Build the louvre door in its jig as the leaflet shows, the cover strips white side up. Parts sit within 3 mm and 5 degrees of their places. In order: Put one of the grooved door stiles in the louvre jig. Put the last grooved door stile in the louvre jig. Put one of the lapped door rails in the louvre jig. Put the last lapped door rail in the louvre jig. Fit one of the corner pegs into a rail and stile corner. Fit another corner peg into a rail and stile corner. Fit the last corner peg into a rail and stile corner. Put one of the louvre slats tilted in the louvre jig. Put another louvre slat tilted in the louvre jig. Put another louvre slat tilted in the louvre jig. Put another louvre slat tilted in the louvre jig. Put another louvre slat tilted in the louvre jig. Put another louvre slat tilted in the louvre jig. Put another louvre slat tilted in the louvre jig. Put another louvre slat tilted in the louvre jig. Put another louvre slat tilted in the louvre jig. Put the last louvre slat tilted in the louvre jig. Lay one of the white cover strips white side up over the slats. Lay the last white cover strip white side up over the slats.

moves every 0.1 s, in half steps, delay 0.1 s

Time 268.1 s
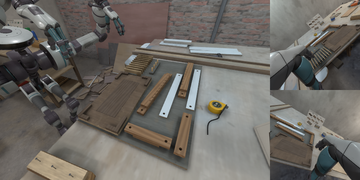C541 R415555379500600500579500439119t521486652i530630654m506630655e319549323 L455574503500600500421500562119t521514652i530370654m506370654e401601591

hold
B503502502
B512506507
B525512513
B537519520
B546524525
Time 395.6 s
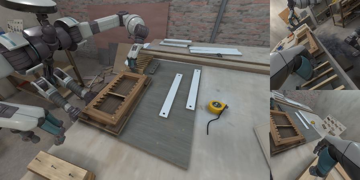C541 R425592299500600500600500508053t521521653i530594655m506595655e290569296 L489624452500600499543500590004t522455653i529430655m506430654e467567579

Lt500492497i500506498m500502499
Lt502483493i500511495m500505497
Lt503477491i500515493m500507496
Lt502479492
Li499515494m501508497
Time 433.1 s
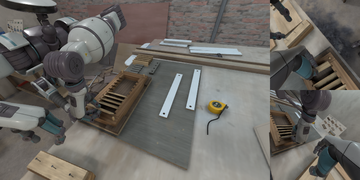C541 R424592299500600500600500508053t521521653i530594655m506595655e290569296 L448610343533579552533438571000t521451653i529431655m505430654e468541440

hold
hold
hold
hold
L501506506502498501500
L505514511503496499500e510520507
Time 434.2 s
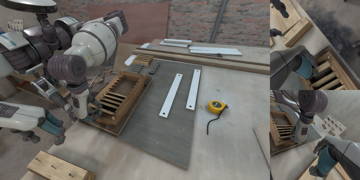C541 R425592299500600500600500508053t521521653i530594655m506595655e290570296 L449613346532578554532437571000t521451653i529431655m505430654e472549441

L508504506501492510500
L511510509499494509500e514528512
L508510510498496506500t502483494i500512495m501506497
Lt500494498i500504498m500502499
Lt500501500i500499500m500499500
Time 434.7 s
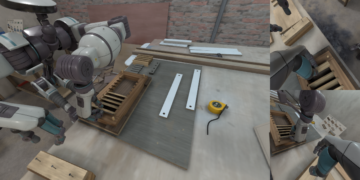C541 R425592299500600500600500508053t521521653i530594655m506595655e290569296 L450615348525580554533440573001t521452653i530431655m506430654e475554444

hold
L502502501i500499500m500499500
Lt500500499i500499500m500498500
Lt500502500i500497500m500496500
Lt500503500i500497500m500494501
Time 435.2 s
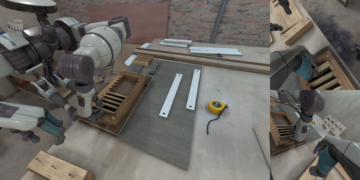C541 R425592299500600500600500508053t521521653i530594655m506595655e290569296 L450615348525580554533440573005t521454653i530429655m506429653e475554444

Lt500503500
Lt500501500m499493502
L499502497
L497498491m499493502
L494494487m499493502
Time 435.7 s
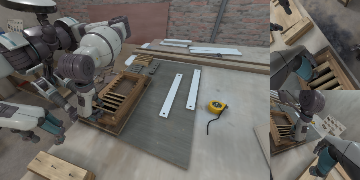C541 R425592299500600500600500508053t521521653i530594655m506595655e290569296 L450614348525580554532440573010t520457653i530426655m505427653e474554444

L493490486m500494502
L493490486m500496501
Lt500501500m501501500
L499496497t501501500m501505499
L500498500
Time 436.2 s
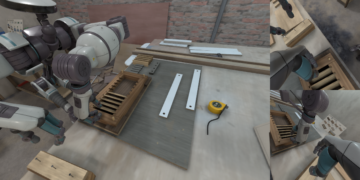C541 R424592299500600500600500508053t521521653i530594655m506595655e290569296 L449613344525580555533440573013t521457653i530426655m505421655e472553441

hold
Lt500501500m500501500
hold
hold
L503486509496500502500
L509474523495500504500
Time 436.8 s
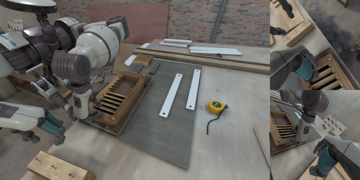C541 R424592299500600500600500508053t521521653i530594655m506595655e290569296 L449611345524581554533441573012t521458653i530426655m506426654e473553442

L524480554492500504500e538494569
L534496585489500505500e554498603
L543502601488500507500e559512624
L542502603488500507500e552518627
L540504602488500507500e544520625
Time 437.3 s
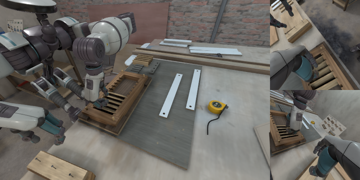C541 R425592299500600500600500508053t521521653i530594655m506595655e290569296 L457610366521587545536450579012t521458653i530426655m506426654e486554468

L541502600488500507500e535522627
L540504602490500508500e528526627
L542504603490500508500e520526629
L543504601488500507500e511524630
L542502603488500507500e503522629
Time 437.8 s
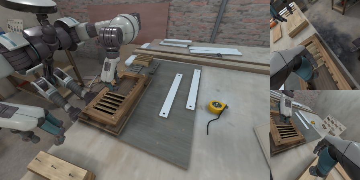C541 R425592299500600500600500508053t521521653i530594655m506595655e290569296 L468610393517592534538462584012t521458653i530426655m506426654e492560504

L540504602490500508500e495524629
L541502600490500508500e488524626
L540504602488500507500e480528624
L540504602488500507500e473528624
L541504600491500506500e467522618
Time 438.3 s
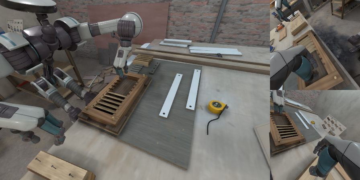C541 R425592299500600500600500508053t521521653i530594655m506595655e290569296 L478611420511597523541474588012t521458653i530426655m506426654e488567539

L541504600491500506500e460520613
L541504600488500507500e454520609
L540504602488500507500e448514607
L540504602488500507500
L541504600488500507500
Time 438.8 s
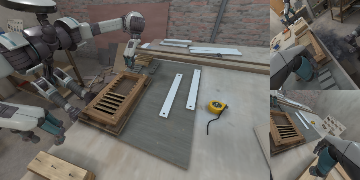C541 R425592299500600500600500508053t521521653i530594655m506595655e290569296 L489612447506599512542487590012t521458653i530426655m506426654e475572569

L541506600491500506500
L540504599491500506500e443504575
L539504596489500505500e444498566
L536506589489502505500
L524518564494502506500
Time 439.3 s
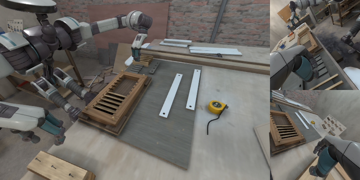C541 R425592299500600500600500508053t521521653i530594655m506595655e290569296 L499614472501600501543499590012t521458653i530426655m506426654e459574589

L514528536498500503500
L507520512
L502508501
hold
L500500500
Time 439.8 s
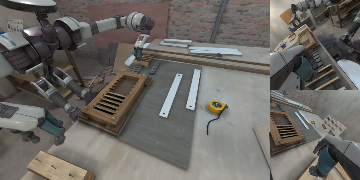C541 R424592299500600500600500508053t521521653i530594655m506595655e290569296 L501618477500600499543501590012t521458653i530426655m506426654e456575592

hold
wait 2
L500514500
L502528501
L502532501
L502526501
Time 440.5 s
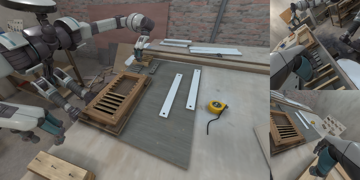C541 R425592299500600500600500508053t521521653i530594655m506595655e290569296 L501622477500600500543500590012t521458653i530426655m506426654e456576592

L500516500
hold
Lt500502501
Lt500501501i500502500m500501500
Lt500497500i500505500m500505500
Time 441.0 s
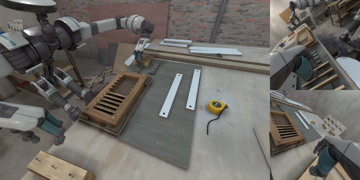C541 R425592299500600500600500508053t521521653i530594655m506595655e290569296 L501624477500600500543500590010t521457653i530427655m506426654e456576592

Lt500496500i500505500
Lt500496500i500505500m500505500
Lt500501500i500501500m500505500
Lt501496498i500504498m500501499
Lt502486495i500509496m500503498
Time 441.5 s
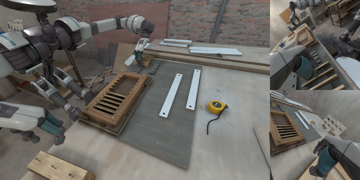C541 R424592299500600500600500508053t521521653i530594655m506595655e290569296 L501624477500600500543500590004t521456653i530431655m506431655e456576592

Lt502477492i499513495m500505497
Lt502477492i499514495m501506497
Lt502479492i499515494
Lm501508496
hold
hold
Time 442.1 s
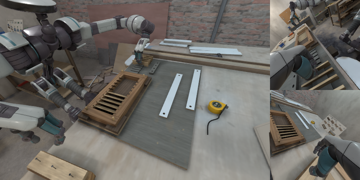C541 R425592299500600500600500508053t521521653i530594655m506595655e290569296 L501624477500600500543500590000t521452652i529431655m506431654e456576592

L500470500
L498444492501500498500
L486442457509500494500e530482470
L471458421518500491500e556482441
L467468398522500486500e571482420
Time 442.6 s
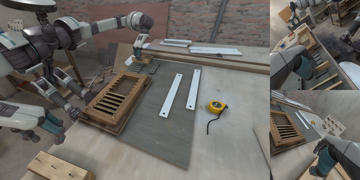C541 R424592299500600500600500508053t521521653i530594655m506595655e290568296 L498613469504600506543493590000t521452652i529431655m506431654e462573585

L463476393523502487500e574480408
L463476393522502486500
L462478395522500486500
L463478393522500486500
L463480393522502486500e557460368
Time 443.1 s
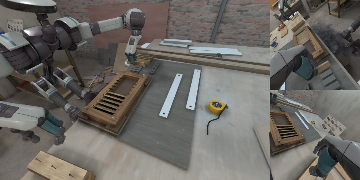C541 R425592299500600500600500508053t521521653i530594655m506595655e290569296 L489607441516595527541469586000t521452652i529431655m506431654e482567556

L463480393521502487500e547452365
L463478393521502487500
L462480395522502486500
L462486398520502485500e517456352
L468504404519502486500e508468366
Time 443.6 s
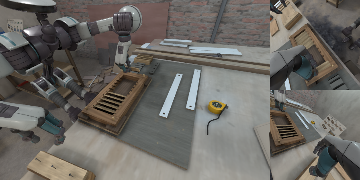C541 R425592299500600500600500508053t521521653i530594655m506595655e290569296 L480602414528584546537447576000t521452652i529431655m506431654e491555517

L472526419517500489500e501486383
L483542450510500492500e501506431
L493544481e501512477
L500530500e502512501
Le501506506
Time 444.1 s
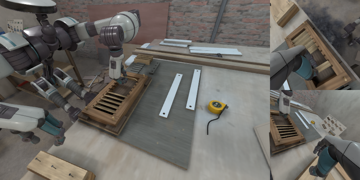C541 R425592299500600500600500508053t521521653i530594655m506595655e290569296 L477610402533578553533438571000t521452652i529431655m506431654e492555499

hold
hold
L500500500
hold
hold
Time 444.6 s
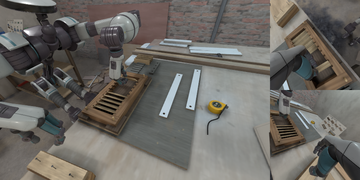C541 R425592299500600500600500508053t521521653i530594655m506595655e290569296 L477610402533579552533439572000t521452652i529431655m506431654e492556500

hold
hold
L502508504502500501500
L504514508503498502500
L506516509
L504512508
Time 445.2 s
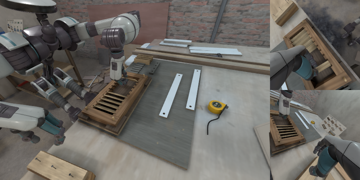C541 R425592299500600500600500508053t521521653i530594655m506595655e290569296 L477612404532578554533438571000t521452652i529431655m506431654e492557501

L498506506
L494502506502500501500
L499504504505496503500
L509512504507492507500
L512522511508492506500
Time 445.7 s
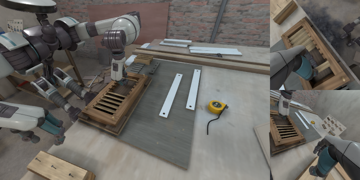C541 R424592299500600500600500508053t521521653i530594655m506595655e290569296 L478614405528578557533437570000t521452652i529431655m506431654e492559501

L511528517506496502500
L512530522t502481493
L512528522t502486495i500512495m500506497e501508520
L507516514t501495499i500504499m500502499
Lt500501500i500499500m500499500
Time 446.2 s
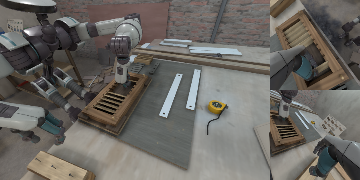C541 R425592299500600500600500508053t521521653i530594655m506595655e290569296 L480621410526576559532435569001t521452652i529431655m506430654e492561504

hold
Li500499500m500499500
Lt500500499
Lt500502500i500498500m500497500
Lt500503500i500497500
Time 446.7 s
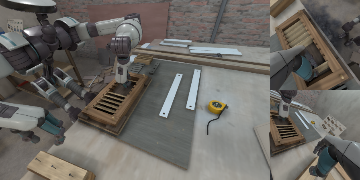C541 R425592299500600500600500508053t521521653i530594655m506595655e290569296 L480621410526576559532435569006t521454652i529429655m506428654e493561504

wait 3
Lt500501501i501500500
hold
hold
Lt501501500
L499496497
L492478483
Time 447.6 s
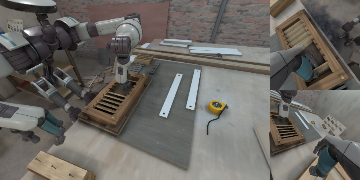C541 R425592299500600500600500508053t521521653i530594655m506595655e290569296 L480621410526576559532435569012t521458653i530426655m506426654e492561504

L486456474
L498450506491500503500
L515458553480500508500
L531474593475500512500e493512640
L538490612475500512500e482520659
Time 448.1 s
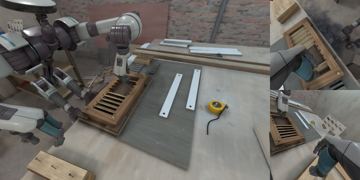C541 R424592299500600500600500508053t521521653i530594655m506595655e290569296 L482610417523584550536445576012t521458653i530426655m506426654e492560518

L540496613475500512500e471532661
L539498610477500513500e461532652
L539498610478500512500e451528645
L540500613478500512500e441528641
L540498613477500513500e435526630
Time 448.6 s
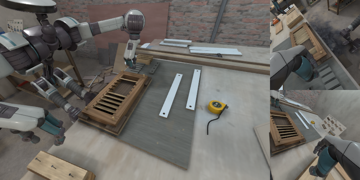C541 R424592299500600500600500508053t521521653i530594655m506595655e290569296 L492610446514595528541468586012t522459653i530426655m506426654e480568559

L538498612477500513500e429522621
L539498610476498510500e426516607
L537500609478498512500e425514597
L537508607478500512500e427512584
L535520595481500511500e434510569
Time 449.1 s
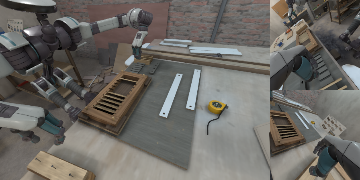C541 R424592299500600500600500508053t521521653i530594655m506595655e290569296 L501611475503600506543493590012t522459653i530426655m506426654e460573588

L523532563488500507500
L510542528495500504500
L504528505
hold
L498500499
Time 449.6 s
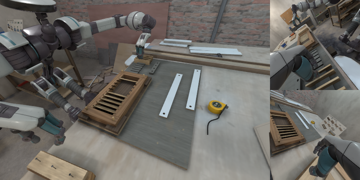C541 R425592299500600500600500508053t521521653i530594655m506595655e290568296 L504617483500600499543501590012t522459653i530426655m506426654e454574594

hold
hold
hold
L500516500
L502530501
L501534503
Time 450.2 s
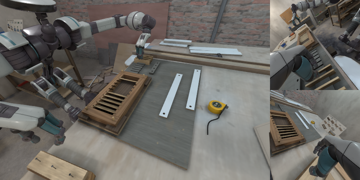C541 R425592299500600500600500508053t521521653i530594655m506595655e290568296 L504620483500600500543500590012t522459653i530426655m506426654e454575594

L500526500
L500514500
hold
hold
L501502503500502500500t500500501i500503500m500502500
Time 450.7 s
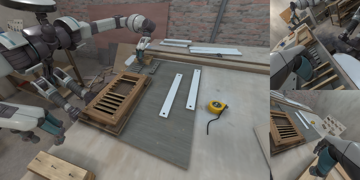C541 R424592299500600500600500508053t521521653i530594655m506595655e290568296 L504624483500600500543500590010t522457653i530426655m506426654e454575594

Lt500497501i500506500m500505500
L500502500t500497501i500506500
Lt500495500i500507499m500505500
Lt500500499i500501499m500505500
Lt500490497i500507498m500502499
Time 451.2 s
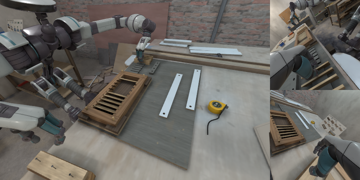C541 R425592299500600500600500508053t521521653i530594655m506595655e290568296 L504624484500600500543500590003t522455654i530431655m506431655e454575594

Lt501481493i499512495m500504497
Lt502474490i499517493m500506496
hold
Lt503477491
Lm501507496
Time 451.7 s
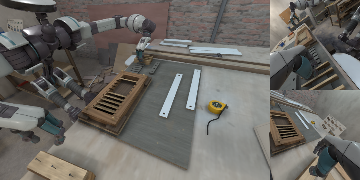C541 R425592299500600500600500508053t521521653i530594655m506595655e290568296 L504624484500600500543500590000t521453653i530432655m506431654e454575594

hold
hold
L500470500
L497442491501500498500
L484442456509500494500
L471460418516500491500e553484449
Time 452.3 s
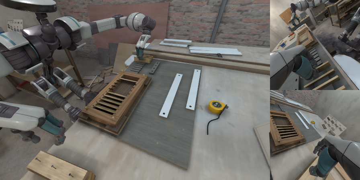C541 R425592299500600500600500508053t521521653i530594655m506595655e290568296 L504617482501600501543499590000t522452653i530432655m506431654e456574592

L465474395519500489500
L462474388521500487500
L458476390518502488500
L459482396518502488500
L462482395518502488500e566474388
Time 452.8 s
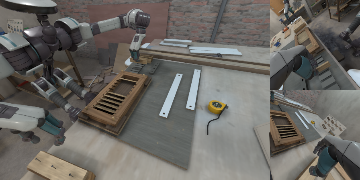C541 R425592299500600500600500508053t521521653i530594655m506595655e290570296 L494610455511598518543479588000t522452653i530432655m506431654e475570568

L461482392518500488500e560466381
L460482391518500488500e554462373
L460484394518502488500e547464365
L461482392518502488500e538460364
L460482394518500488500e529460360
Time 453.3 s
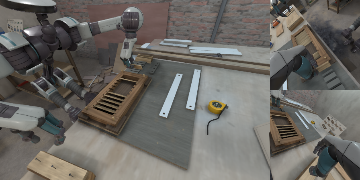C541 R425592299500600500600500508053t521521653i530594655m506595655e290569296 L484605427522591536540459582000t522452653i530432655m506431654e489560533

L460482394518500488500e518458358
L462486395518502488500e508460356
L464506403516502487500e500476363
L469528417514502490500e495488386
L483546450509502494500e496506430
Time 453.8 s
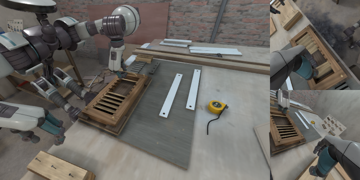C541 R424593299500600500600500508053t521521653i530594655m506595655e290569296 L475603400531581550535441573000t522452653i530432655m506431654e491552496

L493544481
L497534501498500499500
hold
hold
hold
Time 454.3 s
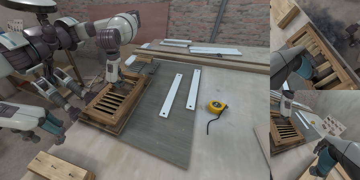C541 R425592299500600500600500508053t521521653i530594655m506595655e290569296 L473610396533579552534439571000t522452653i530432655m506431654e491555493

hold
hold
hold
hold
hold
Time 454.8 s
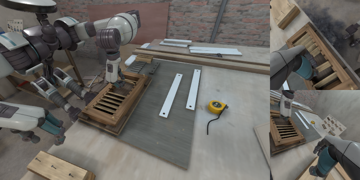C541 R425592299500600500600500508053t521521653i530594655m506595655e290569296 L473610396533579552534439572000t522452653i530432655m506431654e491555493

L502508504504496498500
L506514506507494497500
L504516508506494499500
L503514507
L498510506t504478492i499517493m500508496
